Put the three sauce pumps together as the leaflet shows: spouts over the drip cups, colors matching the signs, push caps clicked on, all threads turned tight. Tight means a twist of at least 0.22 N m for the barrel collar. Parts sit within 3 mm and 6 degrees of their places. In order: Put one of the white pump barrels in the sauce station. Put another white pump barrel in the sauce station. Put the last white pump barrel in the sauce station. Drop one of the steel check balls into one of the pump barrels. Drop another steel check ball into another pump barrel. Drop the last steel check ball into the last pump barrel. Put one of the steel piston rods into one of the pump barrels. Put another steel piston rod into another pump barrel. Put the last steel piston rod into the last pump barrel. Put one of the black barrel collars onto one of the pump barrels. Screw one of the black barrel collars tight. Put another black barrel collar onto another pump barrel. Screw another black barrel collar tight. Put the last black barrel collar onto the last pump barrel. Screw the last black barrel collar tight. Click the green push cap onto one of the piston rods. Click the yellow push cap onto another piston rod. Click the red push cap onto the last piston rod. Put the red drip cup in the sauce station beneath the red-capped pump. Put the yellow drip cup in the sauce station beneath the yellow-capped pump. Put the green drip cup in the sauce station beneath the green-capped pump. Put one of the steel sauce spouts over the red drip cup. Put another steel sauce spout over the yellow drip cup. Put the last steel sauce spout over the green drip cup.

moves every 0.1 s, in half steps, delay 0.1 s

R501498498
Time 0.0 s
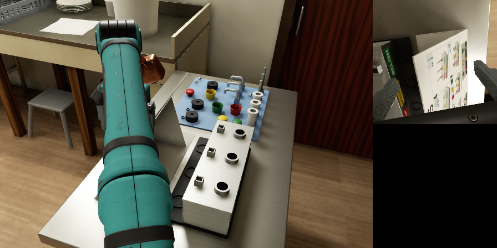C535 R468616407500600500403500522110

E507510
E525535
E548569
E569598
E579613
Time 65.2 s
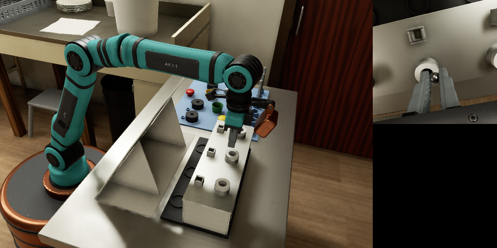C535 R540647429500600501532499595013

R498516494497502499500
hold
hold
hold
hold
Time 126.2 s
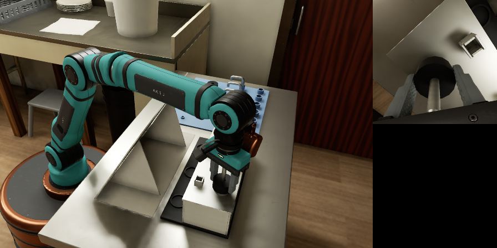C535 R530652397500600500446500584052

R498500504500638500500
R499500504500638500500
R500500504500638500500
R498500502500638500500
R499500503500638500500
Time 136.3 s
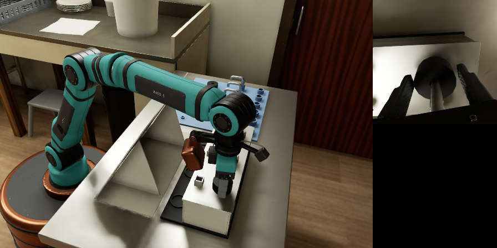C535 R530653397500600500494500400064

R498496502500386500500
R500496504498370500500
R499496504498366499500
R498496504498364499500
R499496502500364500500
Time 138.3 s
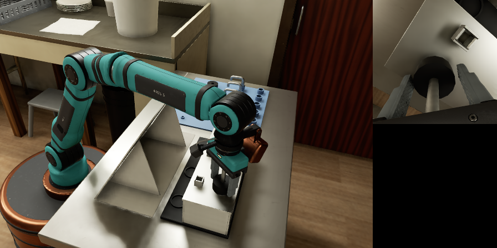C535 R530653397500600499425500567064

R499498501501366501500
R498498501500382500500
R499496503500402500500
R499496502500430500500
R498498502500454500460
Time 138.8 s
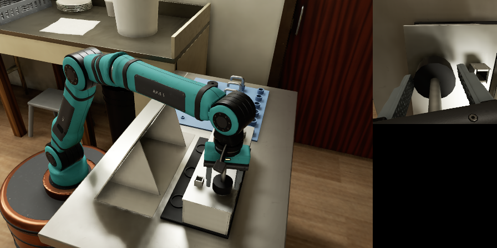C535 R530653397500600500400500501064

R498498502500476500460
R498496504500490500460
R500496504500496500490
R500496504500500500490
R500496504500500500490
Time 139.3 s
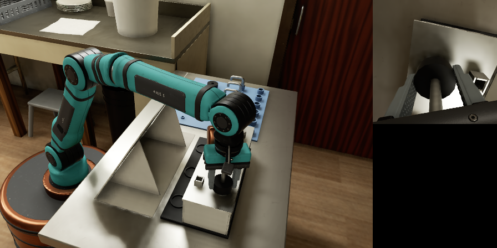C535 R530653397500600500400500490052

hold
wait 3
R498496502500526500500
R498496504500556500500
R498498504500592500500
R498498504500616500500
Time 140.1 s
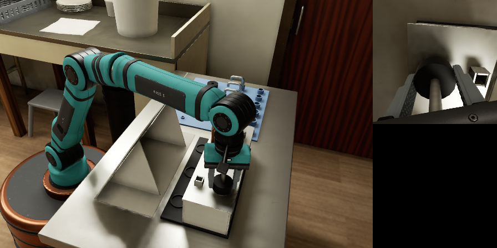C535 R530653397500600500401500517052

R499498504500630500500
R499498503500636500500
R499498503500636500500
R498498504500638500500
R498498503500636500500
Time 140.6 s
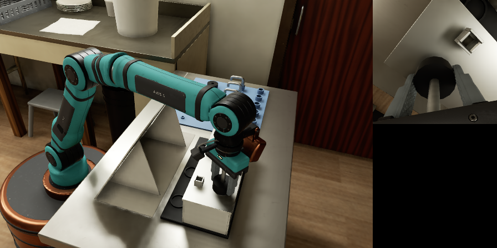C535 R530653397500600500459500591052

R498498504500636500500
R499498504500636500500
R498498504500636500500
R499498504500636500500
R499498503500636500500
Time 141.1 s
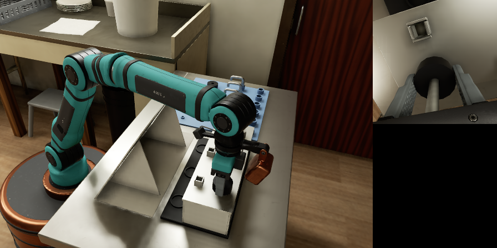C535 R530653397500600500555500584052

R498498504500636500500
R499498504500638500500
R498498503500638500500
R499498504500636500500
R499498504500636500500
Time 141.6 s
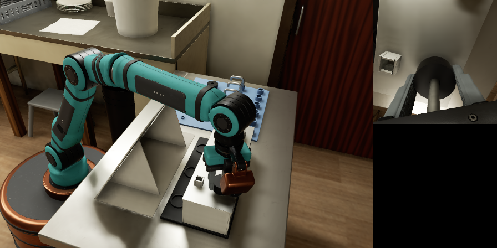C535 R530653397500600500600500498052

R498498504500636500500
R499498504500636500500
R499498503500636500500
R498498504500636500500
R499498504500634500500
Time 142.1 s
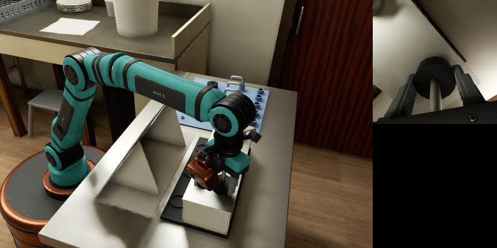C535 R530653397500600500543500410052

R500498504500618500500
R499498504500598500500
R499498504500570500500
R500498504500548500512
R498498504500526500500
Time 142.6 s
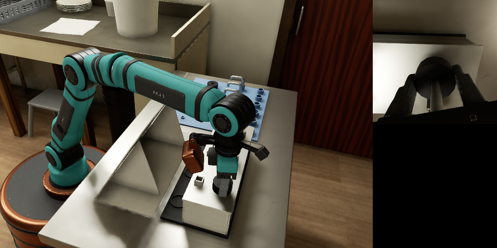C535 R530653397500600500486500401060

R498498502
hold
hold
hold
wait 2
R498496502500472500500
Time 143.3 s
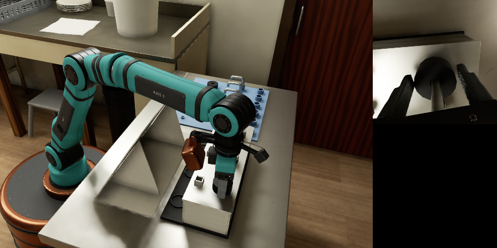C535 R530654397500600500481500402064

R498496502500440500500
R498496502500406500500
R498496502500382500500
R500496504500370500500
R499496504498364499500
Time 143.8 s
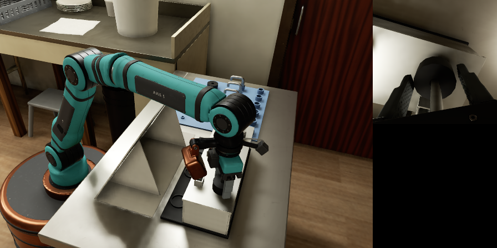C535 R530654397500600501536501407064

R498496504498362499500
R498496503498362499500
R498496501500362500500
R499498503500362500500
R499498502500362500500
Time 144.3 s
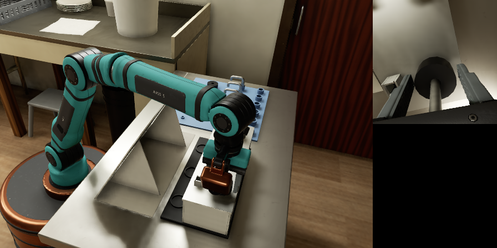C535 R530653397500600500598500482064

R498496502500362498500
R498496502500362498500
R499496502501364498500
R499498502500364500500
R500498503500362500500
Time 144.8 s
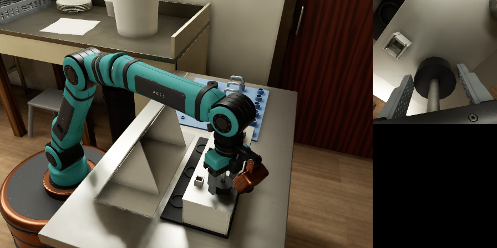C535 R530653397500600500559500580064

R498496504500362500500
R499496503500362500500
R498496502500362498500
R498498502500362498500
R498498502500362500500
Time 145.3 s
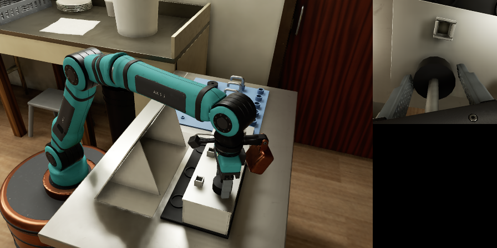C535 R530653397500600500472500596064

R498496504500364500500
R499496502500364500500
R500496503500362500500
R498496501500364500500
R499498503500378500500
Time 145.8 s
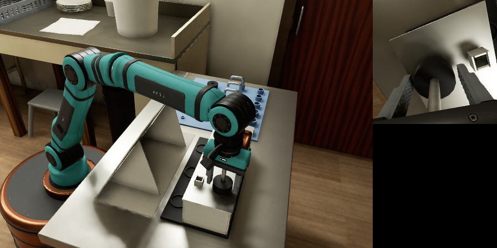C535 R530653397500600500404500527064

R498498502500396500500
R498498504500424500500
R497496504500448500460
R499496504499472502460
R499496502499488502460
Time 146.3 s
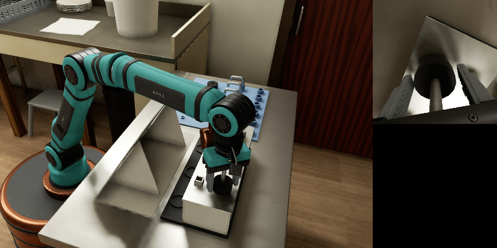C535 R530654397500600501407501463053

R499496502499496502490
R499496502499500502490
R499496502499500502490
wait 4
R499498502499528502500
R499498502499560502500
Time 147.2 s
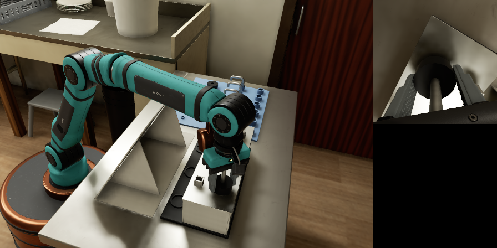C535 R530654397500600501408501461052

R499498502499596502500
R499498502499618502500
R500498502500632502500
R498498502500636502500
R499498502501638502500
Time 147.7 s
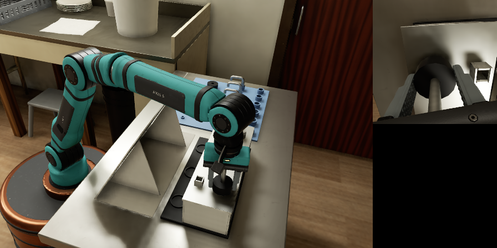C535 R530654397501600500410501544052

R499498503501636502500
R497498502501636502500
R497498503502636501500
R498498503502638501500
R497498503502638501500
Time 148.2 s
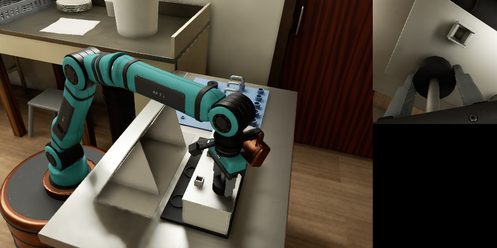C535 R530654397501600500480501598052

R498498504502638500500
R496498504502636500500
R497498505502636499500
R497498504502638499500
R498498504502638499500
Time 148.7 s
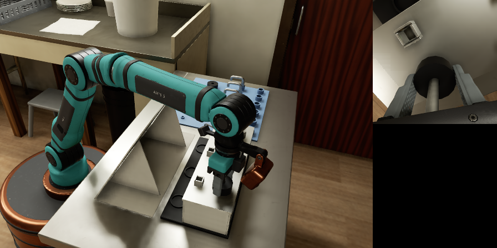C535 R530654396500600499572501569052

R499498504501638498500
R497498505501636498500
R499498506500636498500
R498498504500636498500
R499498504500638498500
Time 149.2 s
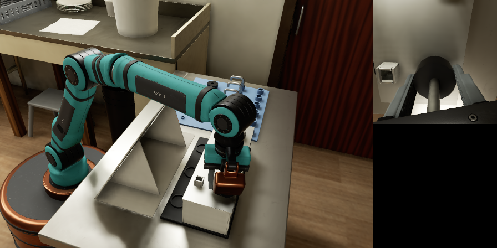C535 R530654396499600500597501475052

R500498504499634498500
R500498504499620498500
R500498506499602499500
R499498504500578500500
R496498502500556500500
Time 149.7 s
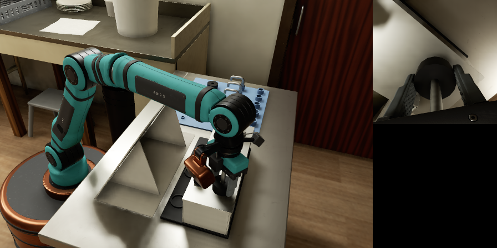C535 R530654397500600500544500410053

R497496503500532500500
hold
hold
hold
hold
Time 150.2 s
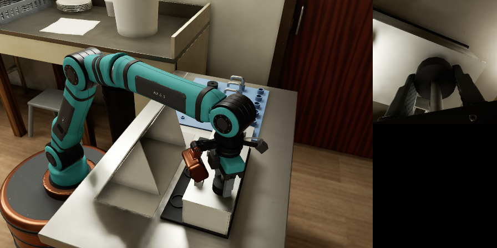C535 R530654397500600500527500404051

R497496503501502498517
hold
hold
R499498502
R499492502
R499480502
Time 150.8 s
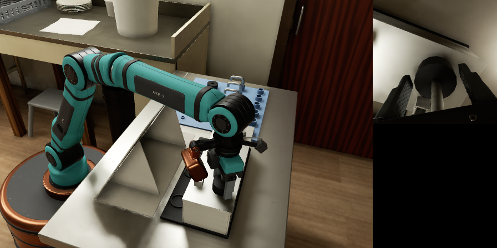C535 R530654397500600500526500403068

R499466502
R499454504
R503444511500494500500
R513436528500484500500
R519436551500470500500
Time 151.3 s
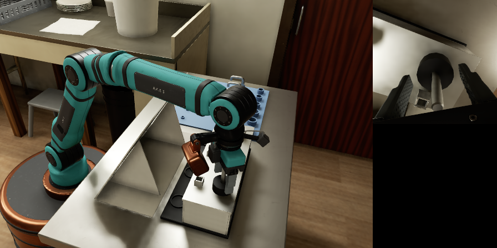C535 R530646397500600500528500404068

R516446578500458500500
R500460600500450500500
R476474616500446500500
R460488623500444500500
R448496626500442500500
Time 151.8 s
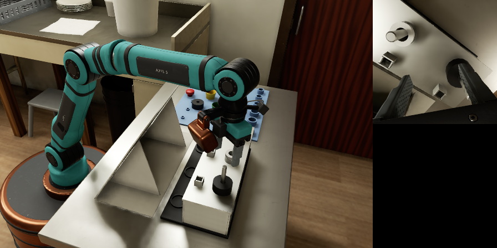C535 R530637418500600500561500420068

R455502629500442500500
R468508633501440499500
R485514637501438499500
R500520637502436499500
R510524636502434499500
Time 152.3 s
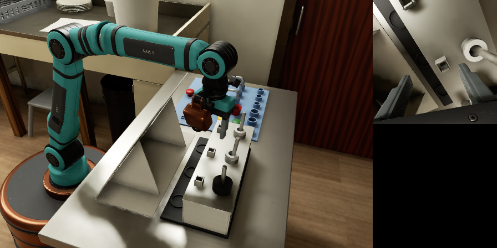C535 R524639443500600500587500451068

R514526634502434499500
R517528633502434499500
R518530632502434499500
R519534631502436500500
R518538631502436500500
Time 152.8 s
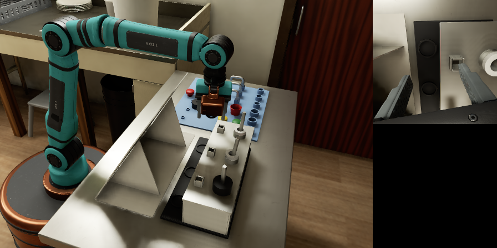C535 R527646471500600501600500498068

R515540630502436500500
R509540630502436500500
R500536631502438500500
R489532631501440498500
R479528630501440498500
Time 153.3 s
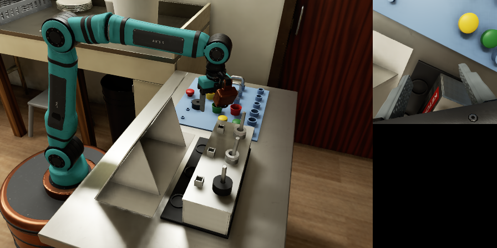C535 R530655499499600501590501543068

R473526631501440498500
R467528629500442500500
R467528627500444497500
R468536624500446497500
R469546616500448497500
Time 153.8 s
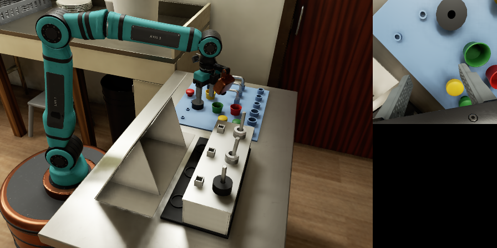C535 R524661527499600500563501577068

R474550595502458499500
R481548564502472499500
R490536535502484499500
R494520514
hold
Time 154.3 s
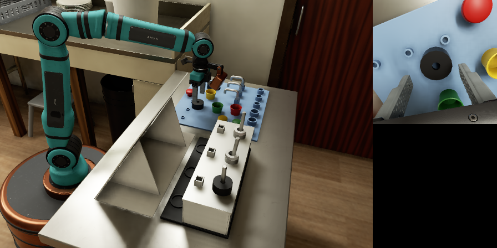C535 R520671543500600500542500591068

hold
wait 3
R497498497
R497498495
hold
hold
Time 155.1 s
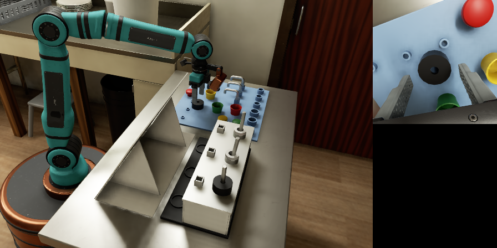C535 R520672543500600500542500591068

hold
R497516499
R498536501
R498548501
R498546501
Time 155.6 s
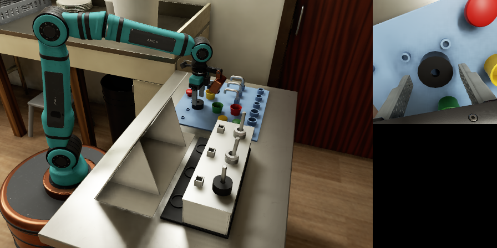C535 R520677543500600500542500591068

R497530499
hold
hold
R499498498500500500460
R499498498500500500460
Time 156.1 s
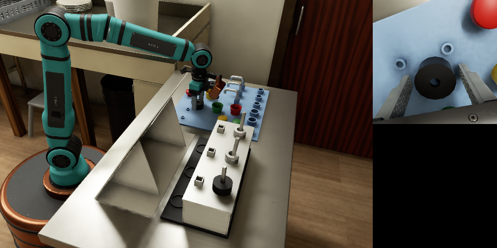C535 R520681543500600500542500591054

R499498498500500500460
R497498499500500500490
R497498499500500500490
R497498499500500500490
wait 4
R499480498
R498458492500496500500
R506428471500482500500
R513408446501466502500
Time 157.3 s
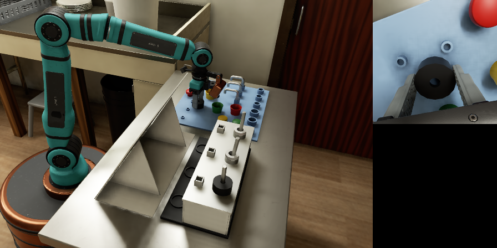C535 R520677542500600500541500591053

R523404416501450502500
R528408399501440502500
R529414388501432502500
R530418383498428502500
R531422379498426502500
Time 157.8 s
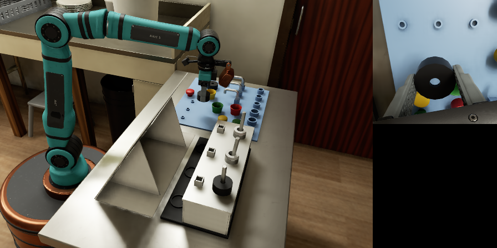C535 R526658523499600501502499600053

R530426377498426502500
R527430375500426502500
R523434374499426502500
R519438372498426499500
R517440371498426499500
